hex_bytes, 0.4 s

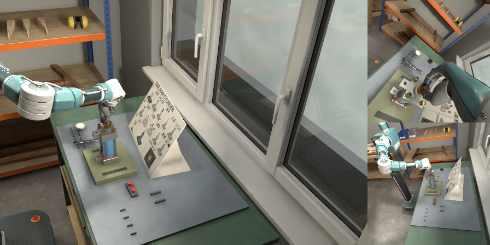R -277 882 1307, 3 100 3, -43 -2 90, 14, tips 15 32 124, 24 62 125, 7 60 124, -10 40 66, -21 39 59. Base. Camera 1920, 3 56 83, 100 -6 0

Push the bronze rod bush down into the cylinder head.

80480185A800800800D287FA7F47F78008008007FE80980C800800800800800800800800800
